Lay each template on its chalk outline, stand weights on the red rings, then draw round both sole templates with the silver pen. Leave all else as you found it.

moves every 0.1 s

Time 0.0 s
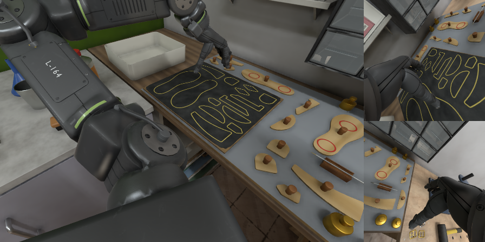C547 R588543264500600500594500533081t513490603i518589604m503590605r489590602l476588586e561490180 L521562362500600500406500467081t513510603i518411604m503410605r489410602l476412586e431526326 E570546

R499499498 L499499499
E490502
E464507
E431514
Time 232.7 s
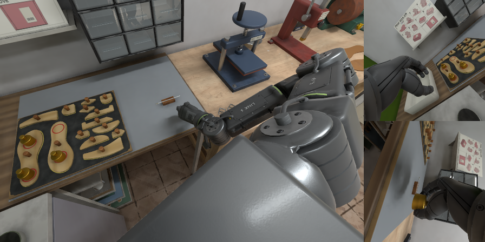C557 R501633349508558581403486520032t514512604i520557605m506557605r492535548l482534543e584568325 L377581243486594531540534415030t513482605i520439606m506439606r492466555l482467550e413520144 E460556

R419495490500489500500t500520497r500501499l500501499
R419498490500488501500
R420499490500488501500
R420498490500487501500
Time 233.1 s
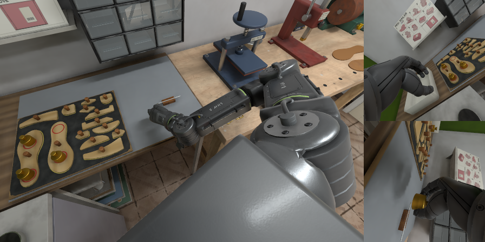C557 R474633346498558581401486507032t514512605i520557605m506557605r492535547l482535542e566580332 L377581243486594531540534415030t513482605i520439606m506439606r492466555l482467550e413520143 E460556

R420498490500487500500e438520512
R419498490500486500500e437516509
R419498490500486501500e436511506
R419499490500486501500t499520496m499493498r499501500e436508502
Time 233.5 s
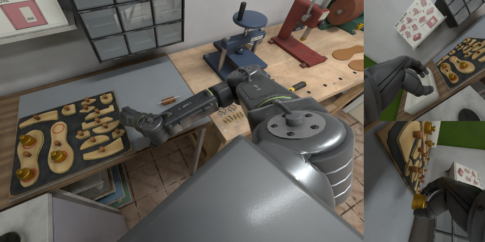C557 R446632343485558580401487492032t514512605i520557605m506557605r492535547l482535542e546586336 L378581243486594531540534415030t513482605i520439606m506439606r492466555l482467550e414520143 E460556

R420499490500486501500e436505499
R420499490500486500500e436502495
R421498491500487501500e436500491
R420498491500487501500e435497487
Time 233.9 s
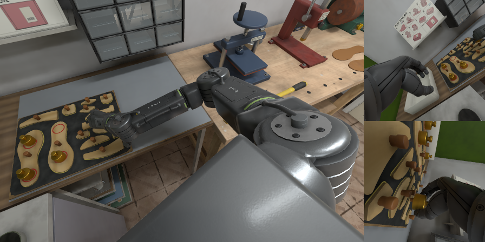C557 R418632340473558577404487477032t513512605i520557605m505557605r491536547l482535542e524587335 L378581243486594531540534415030t513482605i520439606m506439606r492466555l482467550e414520143 E460556

R421498491500488501500e434495482
R420499491499488500500
R421500491499489500500
R423504492500490501500
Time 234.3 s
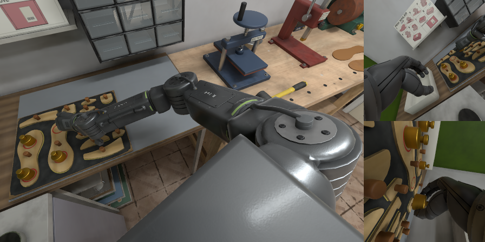C557 R390633337464559573408487464032t513512605i520557605m505557605r491536547l482535542e501585327 L378581243486594531540534415030t513482605i520439606m506439606r492466555l482467550e414520143 E460556

R434512493500493501500
R449520494500495501500
R471521496
R489517498
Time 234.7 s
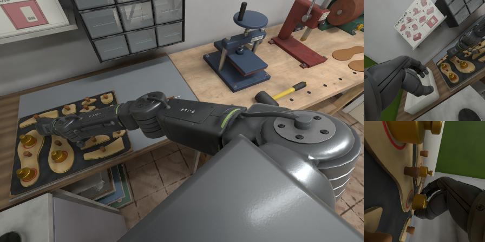C557 R373639336459558570410486459032t513512605i520557605m505557605r491536547l482535542e482586310 L378581243486594531540534415030t513482605i520439606m506439606r492466555l482467550e415520144 E460556

R501512500
R504508500
hold
hold
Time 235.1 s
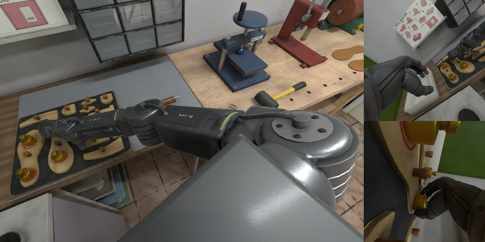C557 R373641336459558570410486459032t512512605i520557605m505557605r491536547l482535542e480588305 L378581243486594531540534415030t513482605i520439606m506439606r492466555l482467550e414520143 E460556

hold
R502500500t501515498i499492498m500494498
Rt500505499i500497499m500498499
Rt500499500i500501500m500501500
Rt500499500i500501500m500501500
Rt500499500i500502500m500502500
Rt501498500i500502500m500502500
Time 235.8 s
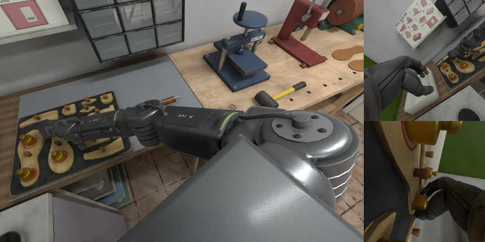C557 R373642336459558570410486459036t511510604i520558606m505559605r491536547l482535542e480588305 L378581243486594531540534415030t513482605i520439606m506439606r492466555l482467550e414520144 E460556

Rt501495500i500507500m500507500r500499501l500500501
Rt501491500i500514500m500513500r500500503l501498502
Rt501495500r500498505l500499503
Rt501499500r500499503l500499505
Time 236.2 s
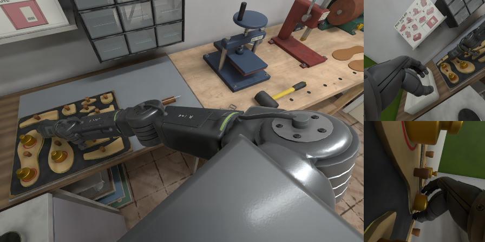C557 R373642336459558570410486459055t512503605i520571606m505570605r491535550l482534544e480588305 L378581243486594531540534415030t513482605i520439606m506439606r492466555l482467550e414520144 E460556

Rt500503500r501498503l500499504
Rr501499503l500500503
hold
R503497498r500500502l501500502
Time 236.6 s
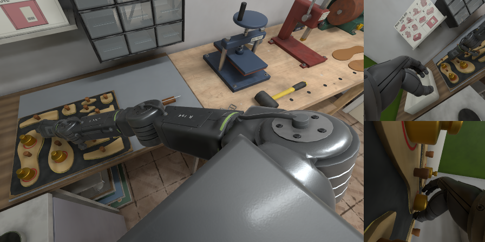C557 R373642336459558570410486459054t512506604i520573606m505572605r492533554l482533549e480588305 L378581243486594531540534415030t513482605i520439606m506439606r492466555l482467550e414520144 E460556

R504494495
R508490490
R511485485
R515477483e518490530
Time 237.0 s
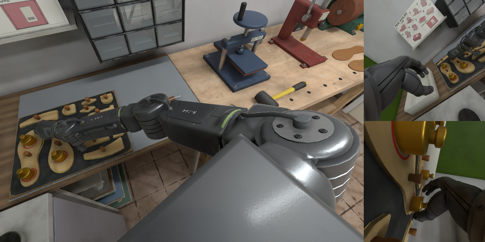C557 R375638332459558571410486459054t512506605i520573605m505572605r492534555l482533550e483588310 L378581243486594531540534415030t513482605i520439606m506439606r492466555l482467550e414520144 E460556

R518470483
R519468485
R518472486
R513481491
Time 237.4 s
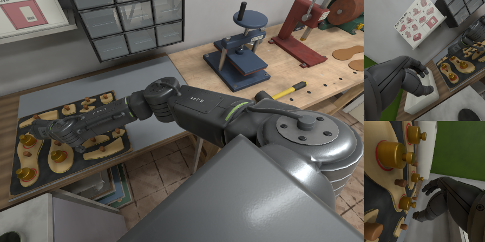C557 R381628327459558570410486459054t512506605i520573605m505572605r492534555l482533550e489583320 L378581243486594531540534415030t513482605i520439606m506439606r492466555l482467550e414520144 E460556

R507490495
hold
hold
hold
Rm500499500
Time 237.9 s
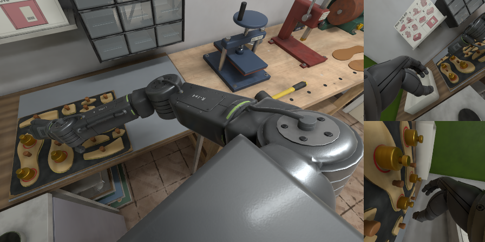C557 R381627326459558570410486459054t512506605i520573605m505572605r492534555l482533550e491582322 L378581243486594531540534415030t513482605i520439606m506439606r492466555l482467550e414520144 E460556

Rt500496500i498505500m500491498
Rt501490500i496511500m499472483
Rt501486499i495514499m500467467
Rt501487499i495510498m501476465
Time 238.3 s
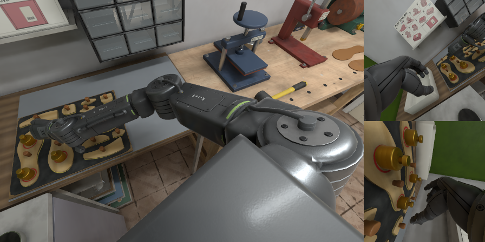C557 R381627326459558570410486459056t513495604i516586605m504541581r492534555l482533550e490582322 L378581243486594531540534415030t513482605i520439606m506439606r492466555l482467550e414520144 E460556

Rt500492499
Ri498501499
Rm500499495
Rm500500496
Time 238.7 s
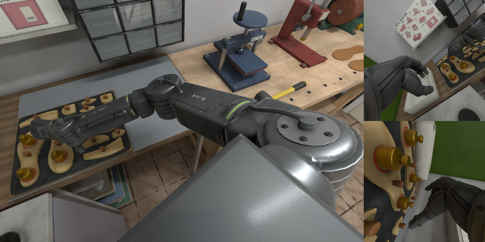C557 R381627326459558570410486459059t513489603i513585605m505536564r492534555l482533550e490582322 L378581243486594531540534415030t513482605i520439606m506439606r492466555l482467550e414520144 E460556

hold
hold
R517498508497504499500t500507501i500497500
R535498516493508497500t500511499i500492496
R555498527488515495500t500514493i500490490e538494529
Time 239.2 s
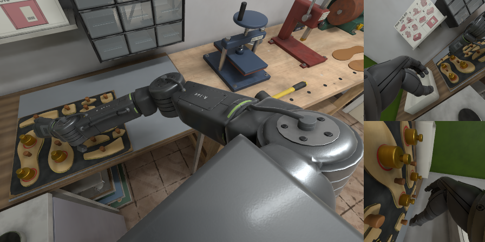C557 R386627329462561570408486463050t513496604i513581606m505536563r492534555l482533550e494582325 L378581243486594531540534415030t513482605i520439606m506439606r492466555l482467550e415520144 E460556

R567498532484520494500t500513487i500492488e545493531
R574497536481525494500t500511488i500492489e550492530
R577497537478528495500t500511493i501490494e553494526
R577497538476530496500t501510497i501489497e555494522
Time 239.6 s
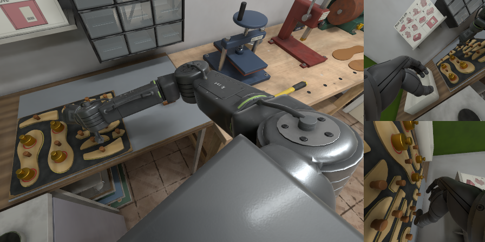C557 R409627339483576563401487490028t513511591i513567592m505536563r492534555l482533550e510580334 L378581243486594531540534415030t513482605i520439606m506439606r492466555l482467550e414520143 E460556

R578497539474532498500t501512499i501490499e557494518
R579498539473533500500t501509500i501489500e559494514
R579498540472534503500t501506500i501495500e563491511
R580498540473534506500t500503500i500495500
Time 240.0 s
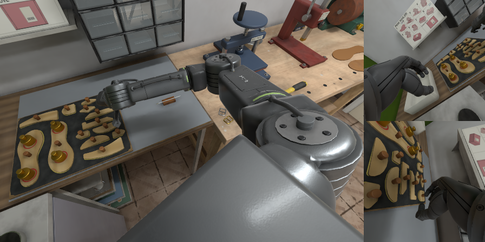C557 R435627351503592539405490530010t514523591i515555592m505536562r492534555l482533550e531578340 L378581243486594531540534415030t513482605i520439606m506439606r492466555l482467550e414520143 E460556

R580498540473534508500t499498500i500498500
R581498540475533510500t499498499i501494498m500500499r500500499l500500499
R582499540477532512500t500501500i500499500m500501500r500500501l500499500
R582500539480530513500t501500500i500499500
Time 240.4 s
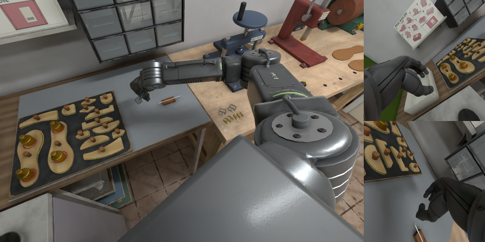C557 R462627364501600509424495565009t514523590i515551591m505536562r492533555l482533550e554575339 L378581243486594531540534415030t513482605i520439606m506439606r492466555l482467550e414520143 E460556

R581504538482529514500t501505499i501497499m500500499r500501499l500500499
R576516535485526514500t500502500i500501500m500500501r499500500l500501500
R568530531488522513500t500504499i500498499m500500499r500500499
R549541522492515509500t500500501i499503501m500500501r500500501l500500501e521496489
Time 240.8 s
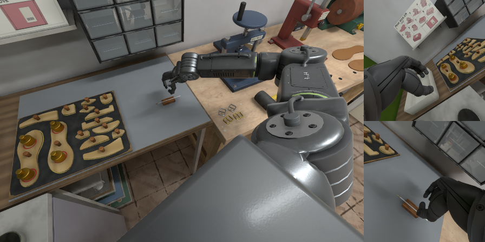C557 R486631375484598492449499586005t514526590i515551591m505537562r492534555l482533550e574569332 L377581243486594531540534415030t513482605i520439606m506439606r492466555l482467550e413520144 E460556

R529543513
R513531505
R504517500
hold
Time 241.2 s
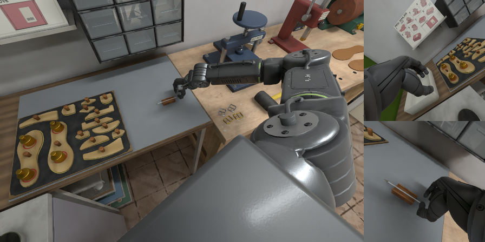C557 R494643379479597489455500589006t515526591i515553591m505536563r492534556l482533550e575570331 L377581243486594531540534415030t513482605i520439606m506439606r492466555l482467550e413520143 E460556

hold
hold
hold
R500504500
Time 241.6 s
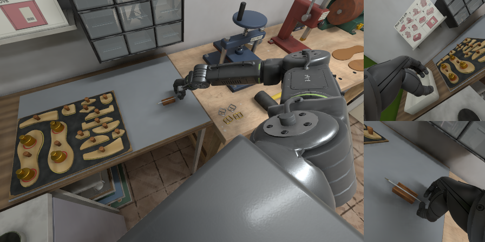C557 R494643378480597490455500589007t515526591i515553591m505536563r492534556l482533550e575571331 L377581243486594531540534415030t513482605i520439606m506439606r492466555l482467550e413520144 E460556

R499508500500499500500
R499510500
R499507499
R501504499
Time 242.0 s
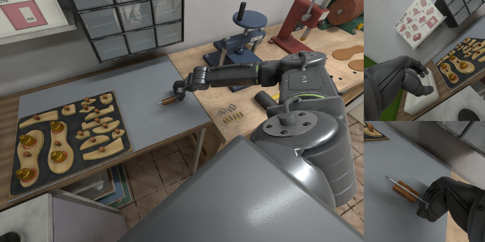C557 R493646379480597489454500589007t515526591i515553591m505536563r492534556l482533550e574572331 L377581243486594531540534415030t513482605i520439606m506439606r492466555l482467550e413520143 E460556

hold
hold
hold
Rt500503499i500497500
Rt500506499i501495500
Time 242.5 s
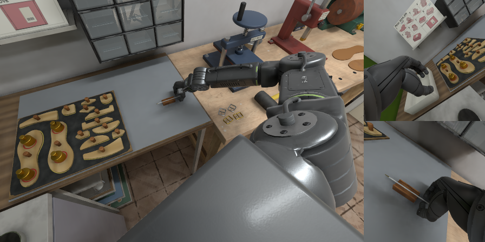C557 R494647379480597489454500589005t515527590i515552592m505536563r492534556l482533550e574572331 L377581243486594531540534415030t513482605i520439606m506439606r492466555l482467550e413520143 E460556

Rt500505500
Ri501495500
Rt500502500i500495500
Rt500502500i500495500
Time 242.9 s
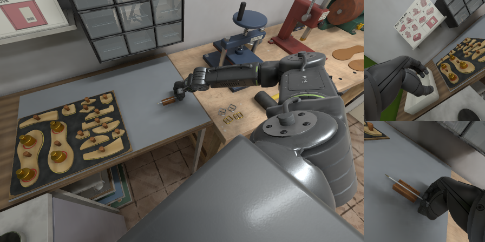C557 R494647379480597489454500589000t515532591i516546592m505536563r492534556l482533550e574572331 L377581243486594531540534415030t513482605i520439606m506439606r492466555l482467550e413520143 E460556

Rt500503500i500496500
Rt500501499i500498499
Rm500500498r500500498l500500499
Rt500502499i500498499l500500498
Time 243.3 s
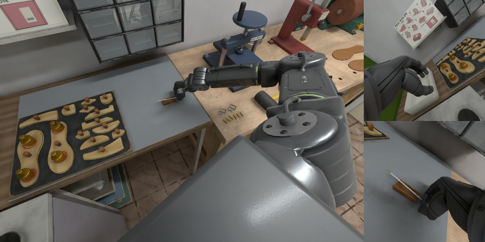C557 R494647379480597489454500589000t515532590i516544592m505536562r492534555l482533550e574572331 L377581243486594531540534415030t513482605i520439606m506439606r492466555l482467550e413520143 E460556

R500498499m500500498r500500498
R500497499m500500498
R500493499r500500499l500500499
R501488499
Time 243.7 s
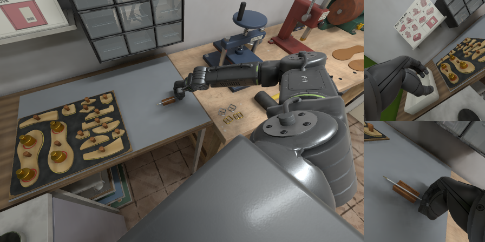C557 R494646379480597489454500589000t514533591i516544592m506537559r492534553l482533548e574572331 L377581243486594531540534415030t513482605i520439606m506439606r492466555l482467550e413520143 E460556

R501482500
R500476499
R500467499
R500457499
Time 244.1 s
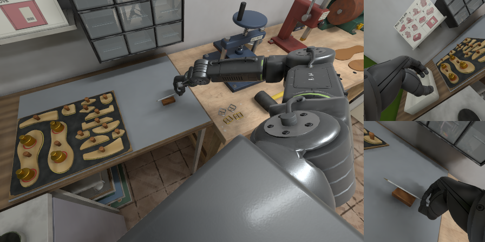C557 R494637379480597490454500589000t514533591i516544592m506537559r492534553l482533548e576569331 L377581243486594531540534415030t513482605i520439606m506439606r492466555l482467550e413520143 E460556

R500459499
R501472499
hold
hold
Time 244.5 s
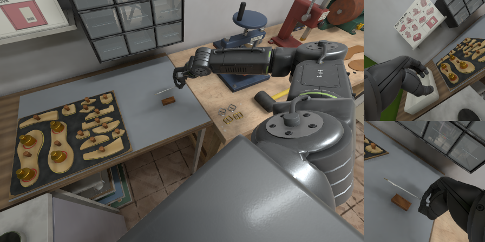C557 R494628379480597490454500589000t514533591i516544592m506537559r492534553l482533548e578565330 L377581243486594531540534415030t513482605i520439606m506439606r492466555l482467550e413520144 E460556

hold
hold
hold
B501499506
B502496516
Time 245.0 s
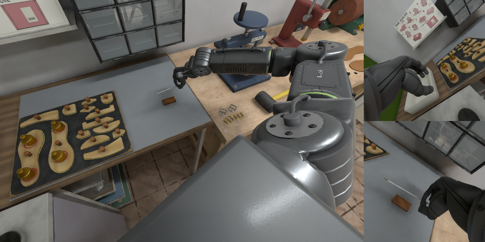C557 R494628379480597490454500589000t514533591i516544592m506537559r492534553l482533548e579565330 L377581243486594531540534415030t513482605i520439606m506439606r492466555l482467550e413520144 E460556

B505493529
B507490540
B508488551
B509487560
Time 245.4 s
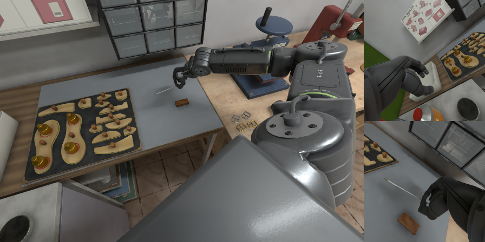C557 R494628379480597489454500589000t514533591i516544592m506537559r492534553l482533548e580565328 L377581243486594531540534415030t513482605i520439606m506439606r492466555l482467550e411520145 E460556

B511485568
B513483574
B514482579
B514482581
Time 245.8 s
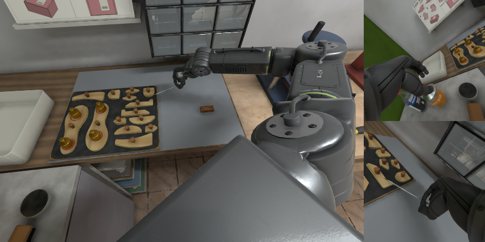C557 R493628379480597489454500589000t514533591i516544592m506537559r492534553l482533548e581565327 L377581243486594531540534415030t513482605i520439606m506439606r492466555l482467550e410520145 E460556

B514482582
B514482581
B513482579
B512483574
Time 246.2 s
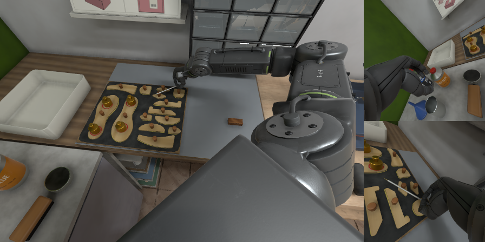C557 R494628379480597489454500589000t514533591i516544592m506537559r492534553l482533548e581565327 L377581243486594531540534415030t513482605i520439606m506439606r492466555l482467550e411520145 E460556

B511485568
B510487559
B508489550
B506491539
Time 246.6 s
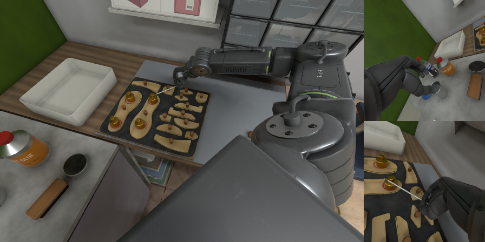C557 R494628378480597489454500589000t514533591i516544592m506537559r492534553l482533548e580565328 L377581243486594531540534415030t513482605i520439606m506439606r492466555l482467550e412520144 E460556

B504493528
B503496516
hold
hold
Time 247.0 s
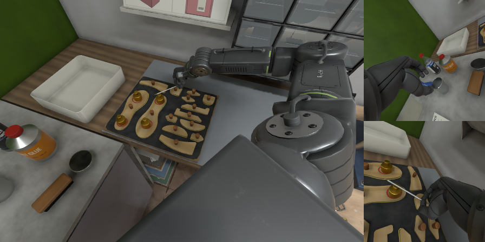C557 R494628379480597489454500589000t514533591i516544592m506537559r492534553l482533548e578565330 L377581243486594531540534415030t513482605i520439606m506439606r492466555l482467550e413520143 E460556

hold
hold
hold
hold
R496498501500491497500
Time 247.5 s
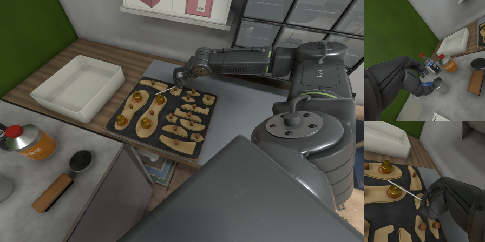C557 R494628379480597489454500589000t514533591i516544592m506537559r492534553l482533548e578565330 L377581243486594531540534415030t513482605i520439606m506439606r492466555l482467550e413520143 E460556

R490497503499481492500
R482494506500471488500
R476493507501464485500
R470492505503460484500
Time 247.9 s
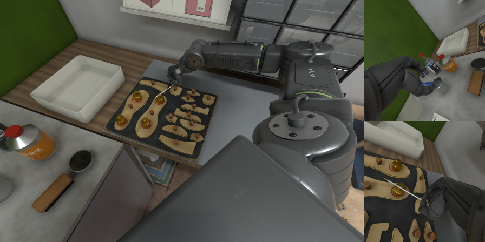C557 R489627380495599486432507573000t514533591i516544592m506537559r492534553l482533548e572567334 L377581243486594531540534415030t513482605i520439606m506439606r492466555l482467550e413520144 E460556

R466492502505458483500
R463491497507457484500
R462491493509457484500
R461491488511458486500
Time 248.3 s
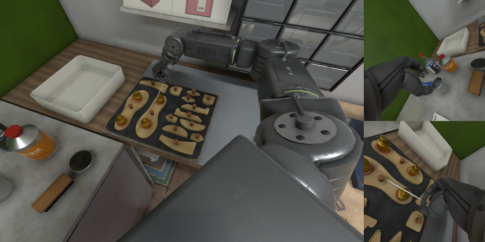C557 R478625381519598496408519533000t514533591i516544592m506537559r492534553l482533548e556569340 L378581243486594531540534415030t513482605i520439606m506439606r492466555l482467550e413520143 E460556

R461492483513458487500
R462492477514458489500e463495507
R464493472515458491500
R467493466516458493500
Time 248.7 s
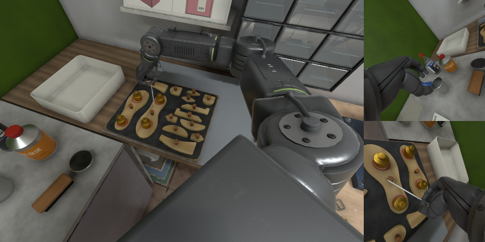C557 R465622375528593523405531490000t514533591i516544592m506537559r492534553l482533548e543568342 L378581243486594531540534415030t513482605i520439606m506439606r492466555l482467550e414520143 E460556

R470494462517458495500
R474494457518458497500
R479494453518458499500
R485495450517458501500
